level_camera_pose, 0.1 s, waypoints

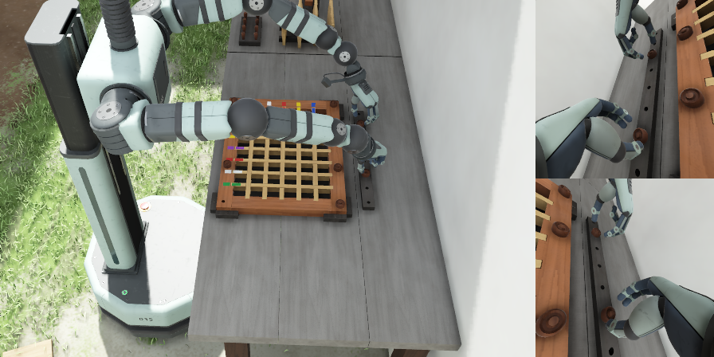R 285 1112 1005, 0 100 1, 79 0 61, 32, tips 12 17 104, 20 62 106, 6 62 105, -8 33 55. L 291 1112 1202, 0 100 0, -74 0 67, 32, tips 12 -17 104, 20 -61 105, 5 -61 105, -9 -34 55. Base. Camera 1160, 1 76 65, 100 -1 0
R571778501500600501579500561032t500500500i500500500m500500500r500500500 L573778551500600500426500567032t500500500i500500500m500500500r500500500 B500500500

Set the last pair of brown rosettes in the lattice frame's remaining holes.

R571783501500600500578500562033m500501500 L573783551499600500425499567033
